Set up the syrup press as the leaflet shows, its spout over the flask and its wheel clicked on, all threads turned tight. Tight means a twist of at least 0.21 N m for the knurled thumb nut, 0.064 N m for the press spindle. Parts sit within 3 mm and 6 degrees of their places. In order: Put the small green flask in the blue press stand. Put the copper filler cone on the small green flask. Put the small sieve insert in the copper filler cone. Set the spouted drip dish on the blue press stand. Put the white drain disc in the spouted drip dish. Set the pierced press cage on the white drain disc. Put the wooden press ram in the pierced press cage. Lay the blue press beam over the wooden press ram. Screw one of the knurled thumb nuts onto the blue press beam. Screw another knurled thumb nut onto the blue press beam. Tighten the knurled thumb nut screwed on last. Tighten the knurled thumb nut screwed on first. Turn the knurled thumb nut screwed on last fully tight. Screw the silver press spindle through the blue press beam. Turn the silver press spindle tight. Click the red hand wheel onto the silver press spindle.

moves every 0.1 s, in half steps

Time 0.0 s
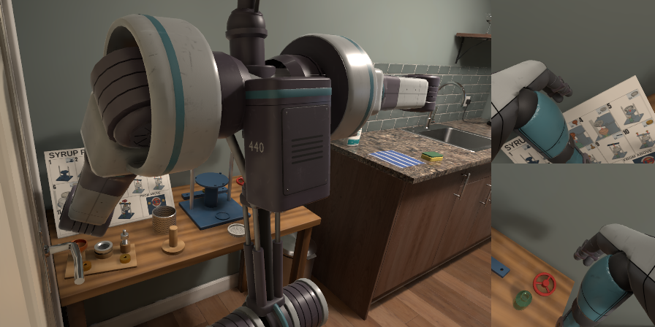C521 R533601603500600499441501581119t521486652i530630654m506630655e640533514 L404590540500600501559501419119t521513652i530370654m506370654e409614435

hold
B499498501
B497494505
B494489510
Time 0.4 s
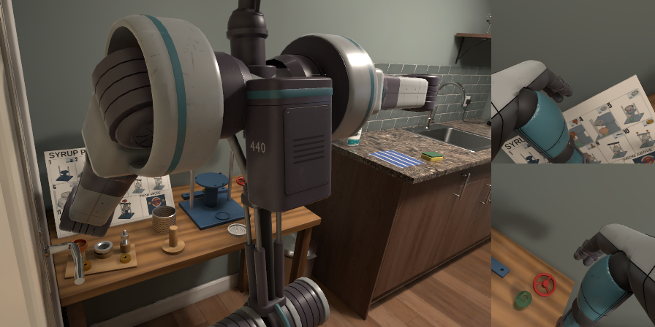C521 R532601604500600499440501580119t521486652i530630654m506630655e640533515 L404590539500600501560500420119t521513652i530370654m506370654e410614435

B490483515
B487477520
B485472524
B483468527
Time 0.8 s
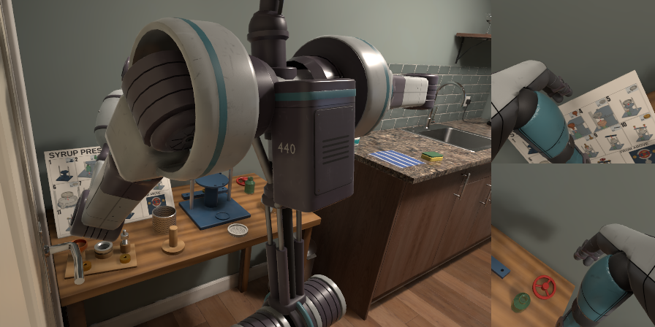C521 R531601606500600499436501576119t521486652i530630654m506630655e644533524 L408590534500600501565501424119t521513652i530370654m506370654e418614431

B481465530
B480463532
B479462533
B479461533
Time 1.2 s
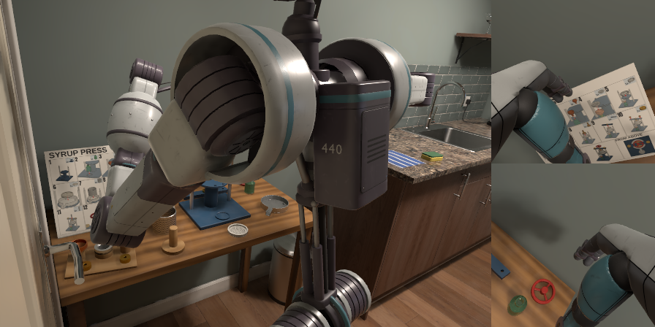C521 R530601610500600499429501570119t521486652i530630654m506630655e649533538 L413590527500600501571501430119t521513652i530370654m506370654e432614425

B479461533
B480463532
B482466530
B484469527
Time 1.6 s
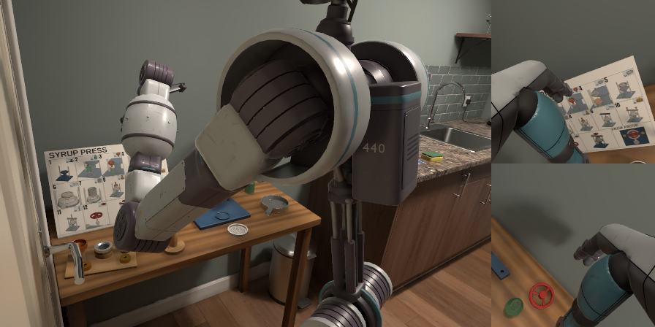C521 R528601614500600499423501564119t521486652i530630654m506630655e653533553 L420590521500600501577501437119t521513652i530370654m506370654e448614421

B485473523
B488479519
B491484514
B494489509
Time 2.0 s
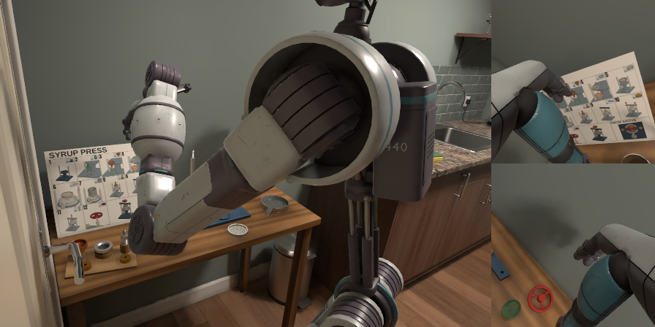C521 R527601616500600499420501560119t521486652i530630654m506630655e655533562 L423590518500600501580501440119t521513652i530370654m506370654e457614419

hold
hold
hold
hold
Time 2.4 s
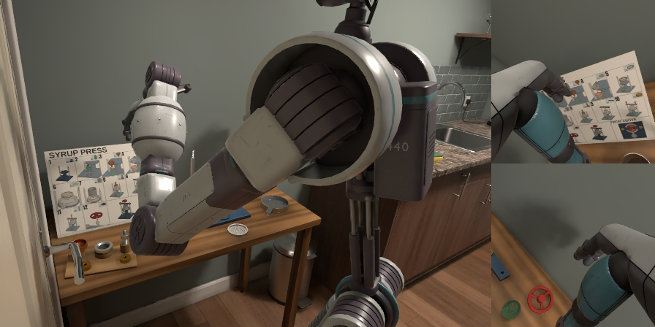C521 R526601616500600499419501559119t521486652i530630654m506630655e655533563 L423590517500600501581501441119t521513652i530370654m506370654e459614419

hold
hold
R501528494500486500500t500501500i500499500m500499500e501550494
R497554487500470500500t500504501i500496501m500495500e502576490
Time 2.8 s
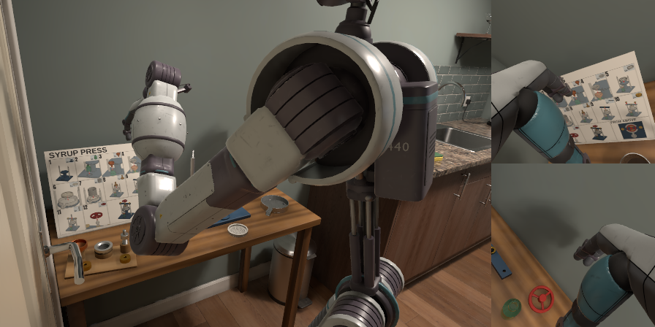C521 R527605615500600499416501554119t521487652i530628654m506630654e655536563 L423590517500600501581501441119t521513652i530370654m506370654e459614419

R494572484500462500500t500508501i500493501m500492500e498574491
R494568487500462500500t500510501i500491501m500490500e492560494
R493570482500462500500t500510500i500490500m500490500e486568493
R492572481500462500500t500510500i500490500m500489500e484572493
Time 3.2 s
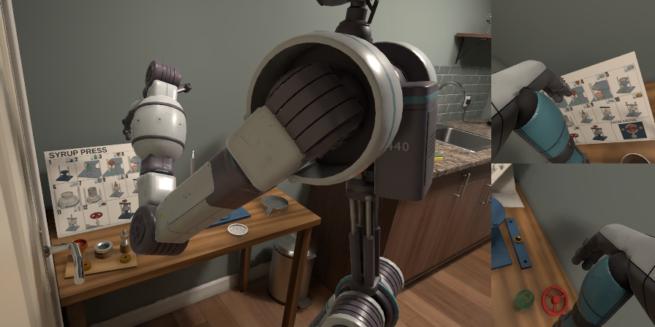C521 R526617613500600500405500532100t522498653i530618655m506619654e654551561 L423589517500600501581501441119t521513652i530370654m506370654e459614419

R489572481500462500500t500510500i500490500m500489500
R486566483500462500500t500511500i500490500m500489500
R483566480500462500500t500511500i500490500m500490500
R485568479500462500500t500511500i500490500m500489500
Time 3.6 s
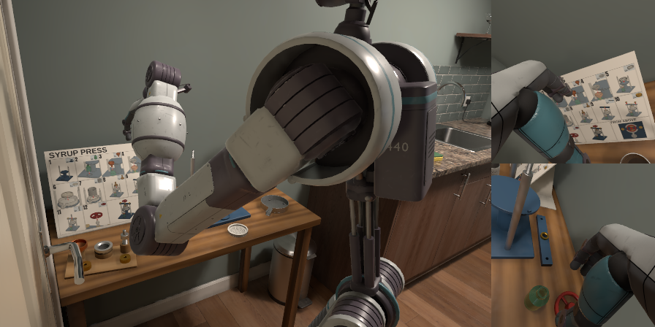C521 R523633608500600500400500502070t522513653i530603655m506603655e649565560 L423590517500600501581501441119t521513652i530370654m506370654e458614419

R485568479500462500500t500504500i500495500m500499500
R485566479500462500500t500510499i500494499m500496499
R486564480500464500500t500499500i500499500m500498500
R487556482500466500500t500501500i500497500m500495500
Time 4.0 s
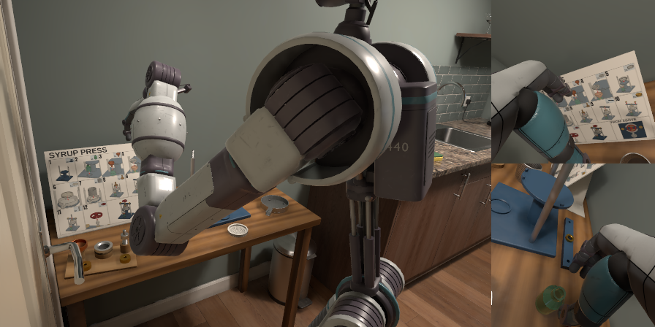C521 R520645604500600500402500479057t522520653i530597654m506599654e641578558 L423590517500600501581501441119t521513652i530370654m506370654e458614419

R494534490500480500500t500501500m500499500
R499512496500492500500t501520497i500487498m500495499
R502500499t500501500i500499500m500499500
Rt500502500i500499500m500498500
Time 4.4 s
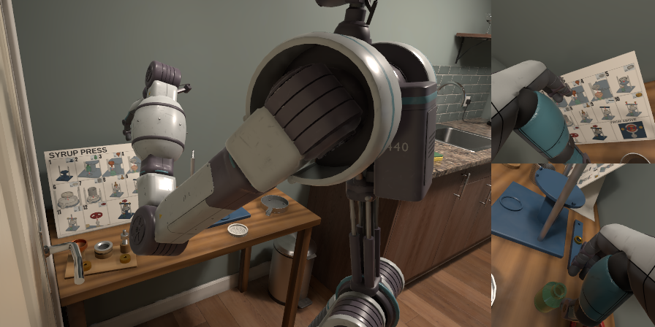C521 R519649603500600500405499469042t522529652i530589654m506595654e638582558 L423590517500600501581501441119t521513652i530370654m506370654e458614419

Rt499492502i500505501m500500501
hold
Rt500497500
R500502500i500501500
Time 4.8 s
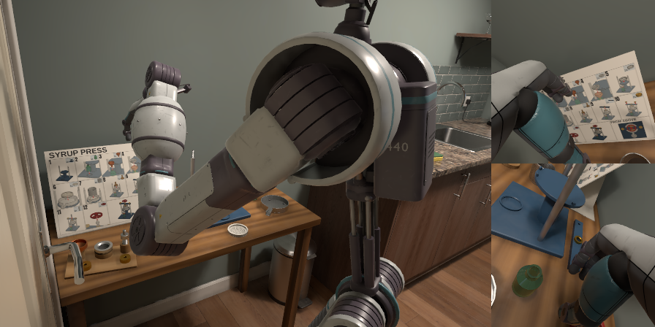C521 R519649603500600500405500469052t521522653i530594655m506595655e638582558 L423590517500600501581501441119t521513652i530370654m506370654e458614419

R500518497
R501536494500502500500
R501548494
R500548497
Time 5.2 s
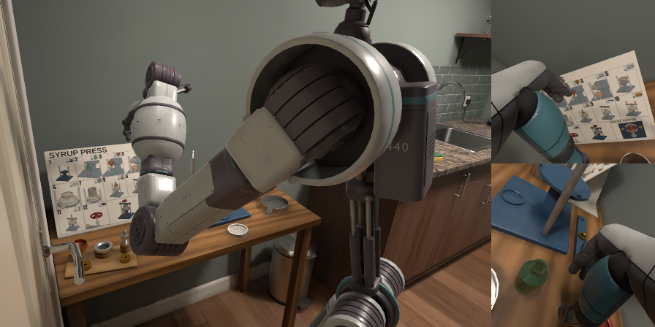C521 R519657602500600500405500470053t521521653i530595655m506595655e637584557 L423590517500600501581501441119t521513652i530370654m506370654e458614419

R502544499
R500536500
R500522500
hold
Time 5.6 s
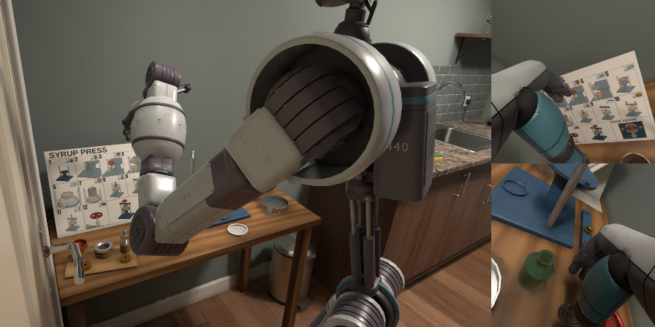C521 R519663602500600499405499470053t521521653i530595655m506595655e635588555 L423590517500600501581501441119t521513652i530370654m506370654e458614419

hold
hold
R500478500
R500456500
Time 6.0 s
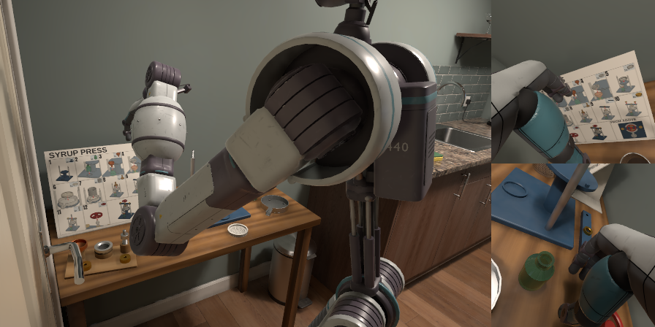C521 R519660602500600500405500470053t521521653i530595655m506595655e636588555 L423590517500600501581500441119t521513652i530370654m506370654e458614419

R500434500
R502436493
R507452465
R511478436500500500500
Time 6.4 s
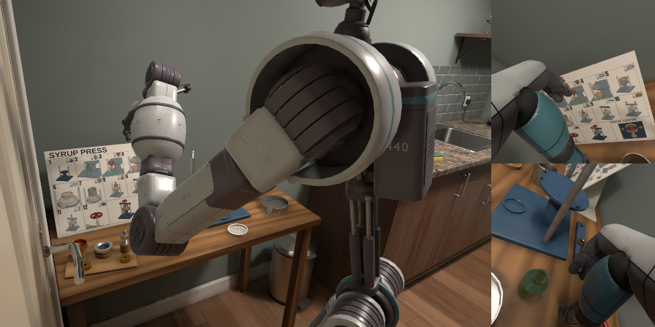C521 R520649597500600500405500470053t521521653i530595655m506595655e640581557 L423590517500600501581500441119t521513652i530370654m506370654e458614419

R514494423
R515496430e540466495
R511498457
R503498485
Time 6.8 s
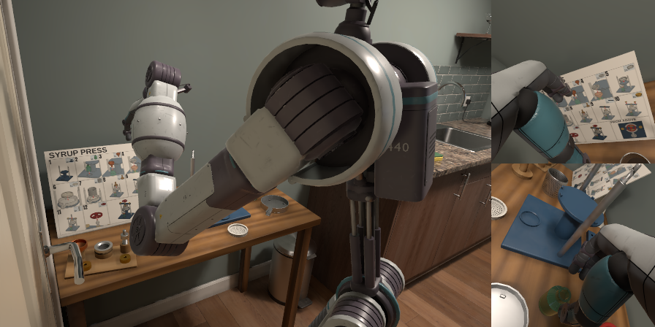C521 R523648586500600501404500470053t521521653i530595655m506595655e649575556 L423590517500600501581501441119t521513652i530370654m506370654e458614419

hold
hold
hold
hold
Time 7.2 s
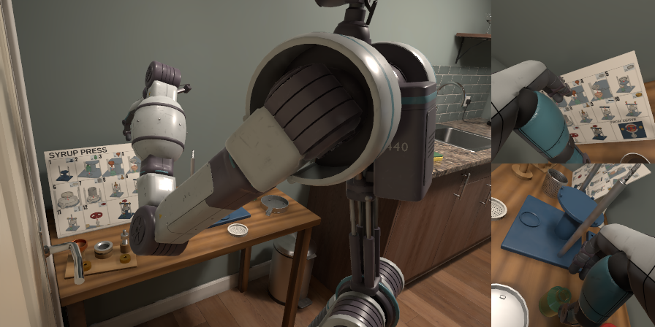C521 R522649586500600500405500470053t521521653i530595655m506595655e648575556 L423590517500600501581501441119t521513652i530370654m506370654e458614419

R501520502
R501542502
R502554499498498501500
R499550498
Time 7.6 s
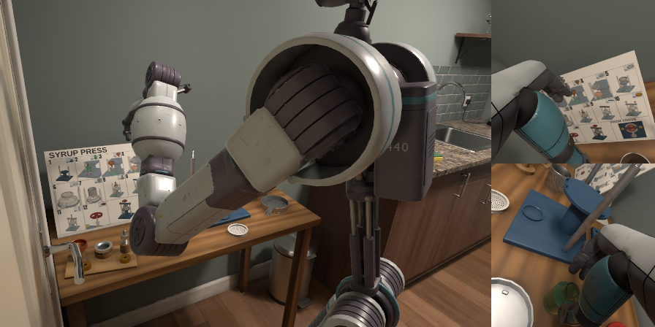C521 R523656586499600499405499470053t521521653i530595655m506595655e647579554 L423590517500600501581501441119t521513652i530370654m506370654e458614419

R500546500500500500500
R500538500
R500522500
hold
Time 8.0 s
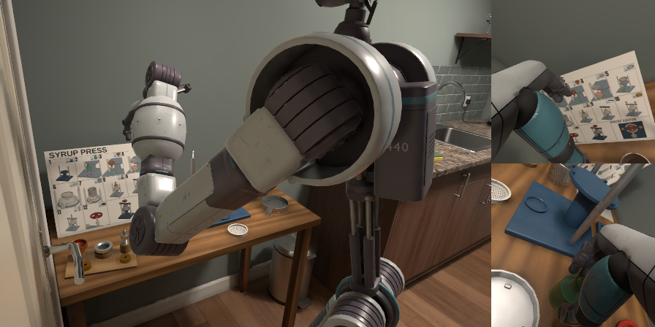C521 R523663586499600499405499470053t521521653i530595655m506595655e646584552 L423590517500600501581501441119t521513652i530370654m506370654e458614419

hold
hold
Rt500503500i500496500m500496500
Rt500505500i500495500m500495500
Ri500495500m500495500
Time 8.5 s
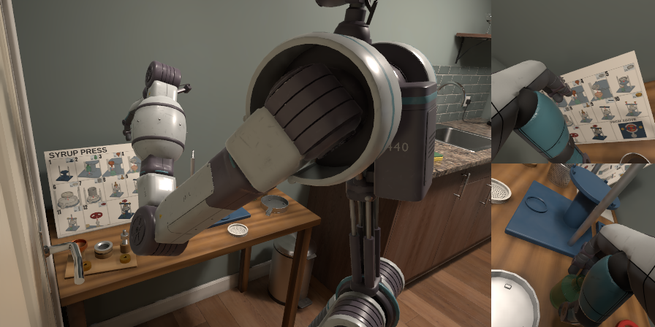C521 R522663586499600500405499470046t521524653i530591655m506591655e646584552 L423590517500600501581501441119t521513652i530370654m506370654e458614419

Rt500504500i500495500m500495500
Rt500499500i500494500m500495500
Ri500499500m500494500
Ri500501500m500494500
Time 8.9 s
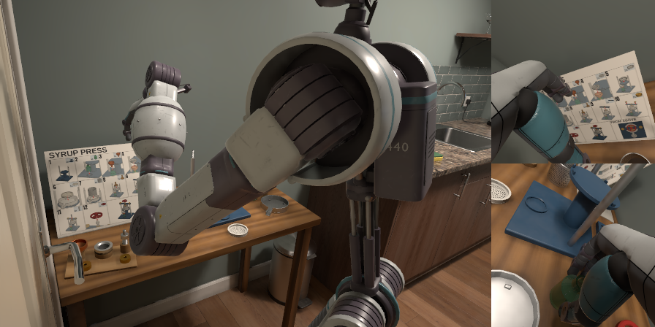C521 R522663586499600500405499470043t521523653i530588655m506585655e646584552 L423590517500600501581501441119t521513652i530370654m506370654e458614419

Rt500503500i500497500m500499500
Rt500509499i500493499m500499499
Rt501515498i500490498m500498498
R500488497m500497498
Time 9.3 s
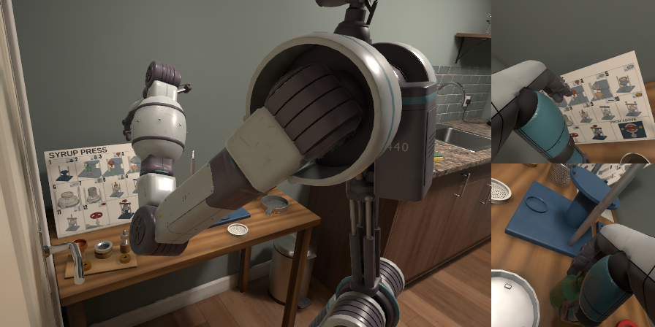C521 R523663586499600500405499470040t521525653i530586655m506585654e646584552 L423590517500600501581501441119t521513652i530370654m506370654e458614419

R499466490t501514498i500490498m500495499
R495450465m500495499
R491448430
R488456401t501516497i499490497
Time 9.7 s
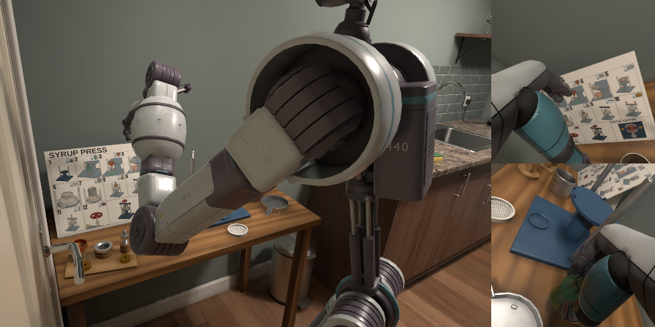C521 R521654576499600500405499470040t521525653i530586655m506584655e649578554 L423590517500600501581500441119t521513652i530370654m506370654e458614419

R487468388
R483478384
R479484385
R469490388
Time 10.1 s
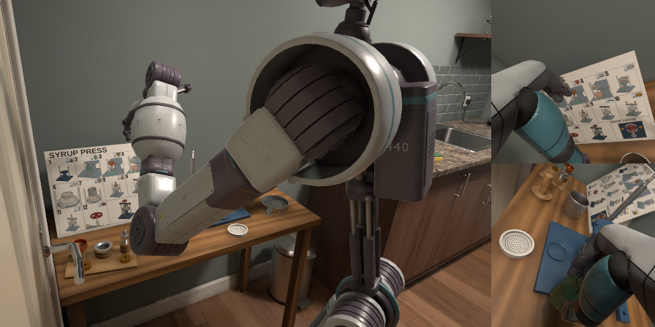C521 R518649552500600500405500470039t521525653i529586654m506584655e652576553 L423590517500600501581500441119t521513652i530370654m506370654e458614419

R453498394
R433510407
R411518434
R402524464
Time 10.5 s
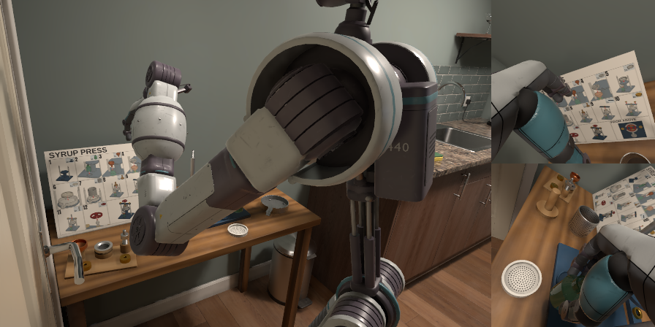C521 R503652535500600500405500470039t521525653i529586654m506584655e642592549 L423590517500600501581501441119t521513652i530370654m506370654e458614419

R407526492
R434520505
R468510506
hold
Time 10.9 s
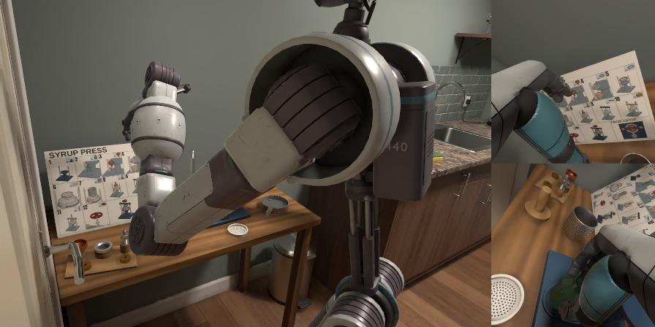C521 R491655536500600499405500470039t521525653i529586654m506584655e628603547 L423590517500600501581500441119t521513652i530370654m506370654e458614419

R503498500
hold
R501500502
R503504503
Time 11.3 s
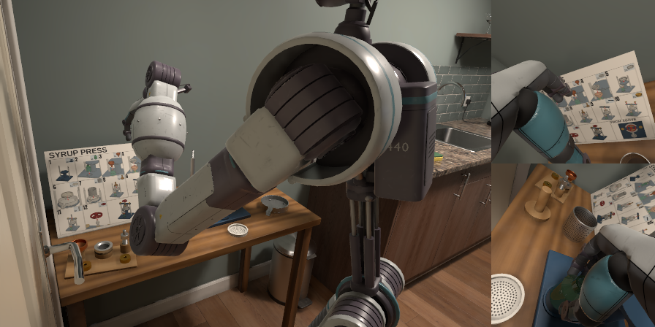C521 R492655536500600500405499470039t521525653i529586654m506584655e628603547 L423590517500600501581501441119t521513652i530370654m506370654e458614419

R504504502
R506506501
R504506502
R501508502500502500500
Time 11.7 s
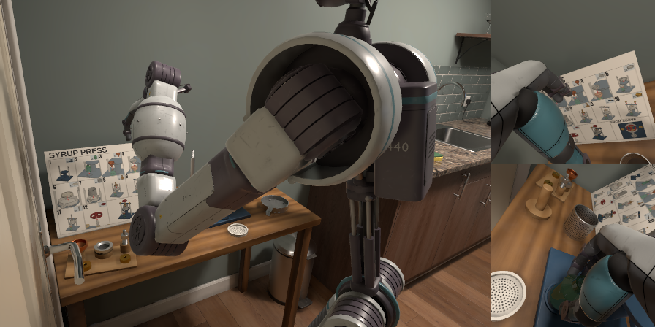C521 R493656536499600499405499470039t521525653i529586654m506584655e629603547 L423590517500600501581501441119t521513652i530370654m506370654e458614419

R500510500
R500512500
R500512500
R500510500
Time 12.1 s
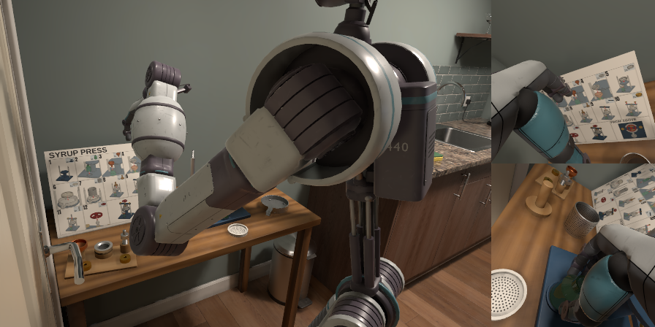C521 R492659536500600499404499471039t521525653i529586654m506584655e629603546 L423590517500600501581501441119t521513652i530370654m506370654e458614419

R502508499
R500500500
hold
hold
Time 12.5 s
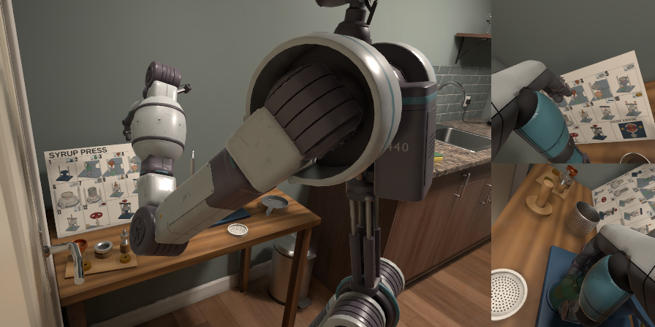C521 R492659536500600499404499471039t521525653i529586654m506584655e629604546 L423590517500600501581500441119t521513652i530370654m506370654e458614419

hold
hold
hold
Rt500514497i500490498 L487476516500506500500e462468501
R500502500t500506499i500496499m500498499 L472452532500512500500e423432499
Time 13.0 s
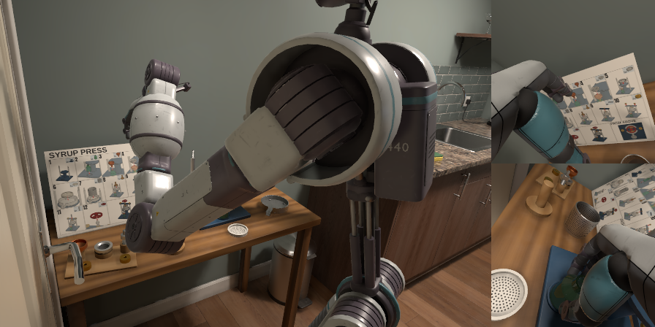C521 R493659536499600500404499471040t521525653i529586654m506584655e629604546 L422587519500600501579501439119t521514652i530370654m506370654e456613419

Rt500499500i500501500m500501500 L454428538500516500500e397400495
R500500500 L447422536500518500500e393386488
Rt500499500 L443412529502520499500e407388492
R500498500i500501500m500501500 L443410522502520499500e437406506
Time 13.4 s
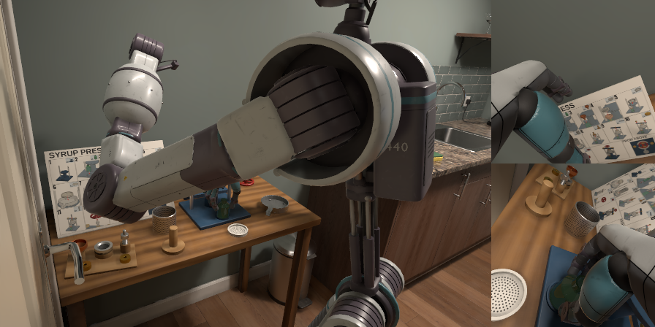C521 R492659536500600500404499471043t521523653i530588655m506586655e629604546 L411571526499600500570500429119t521514652i530370654m506370654e436591418

R500498500t500499500i500502500m500502500 L443410516502520499500
R500492500t500495500i500506500m500507500 L443408513502520499500
R500474500t500493500i500508500m500510500 L443408506502520499500
R499452498t500496500 L442408502502518499500
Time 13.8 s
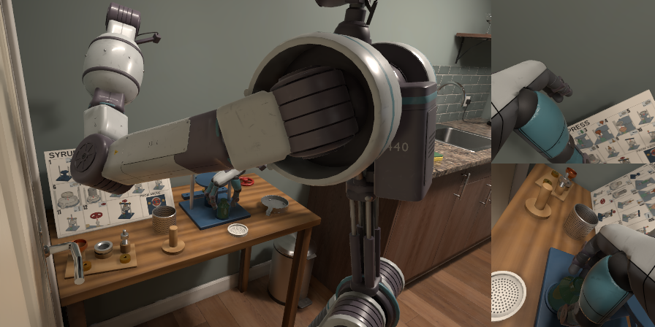C521 R492656536499600500404499471056t521518653i530595655m505594655e629603546 L400552528500600499559499420119t521514652i530370654m506370654e428575422

R496438495t500499500 L439410496501512502500
R488436486t501501500 L440410493501506502500
R465444464 L440414490
R441450445t500501500 L437416487
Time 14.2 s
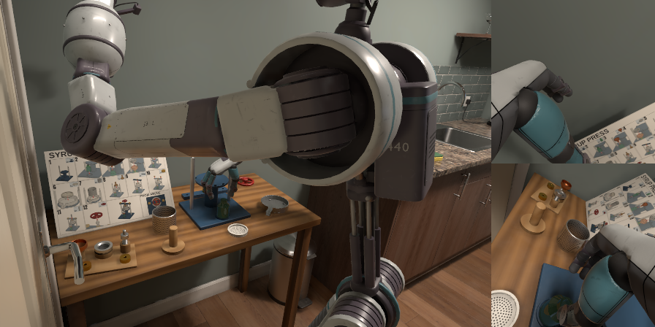C521 R488643531499600499404499471058t521518653i530597655m505597655e625602549 L388533527500600500556500417119t521514652i530370654m506370654e424559425

R422460432t500501500 L432422481
R414466431 L429430474
R410474429 L438448463
R408480434 L453472456
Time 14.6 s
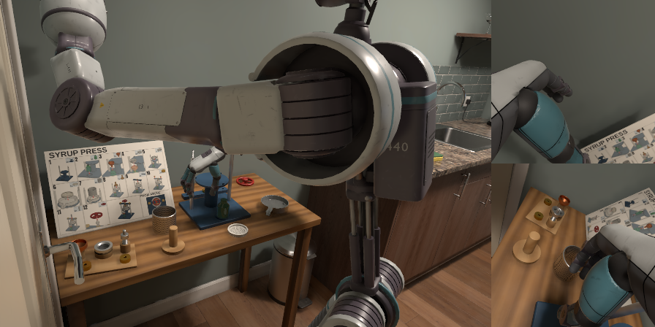C521 R470637517500600499404500471057t521519653i530597655m505597655e605611547 L374521521500600500556500417119t521514652i530370654m506370654e420546425

R406486435 L476490468
R403488437 L491496486
R402492441501502502500 L500498500
R401494444501506502500
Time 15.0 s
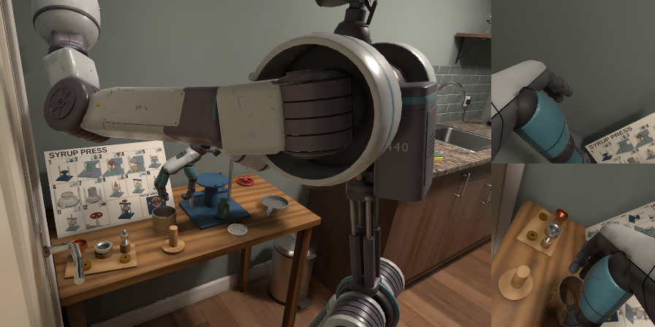C521 R453635506500600500404500471057t521519653i530597655m505597655e581617541 L372520518500600500556500417119t521514652i530370654m506370654e419545422

R400498443500516503500
R399498444500526503500
R400500446501532502500
R398500447501532502500
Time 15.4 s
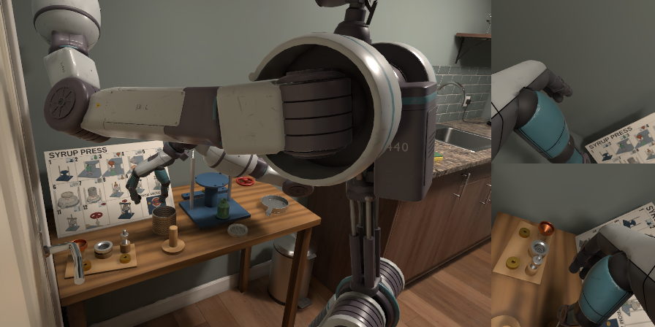C521 R430635494500600500401500489057t521519653i530597655m505597655e559621529 L372520518500600500556500417119t521514652i530370654m506370654e419545422

R400502448501532502500
R398502450501532502500e403486453
R397500451501532502500e404476457
R396496454501532504500e404478445
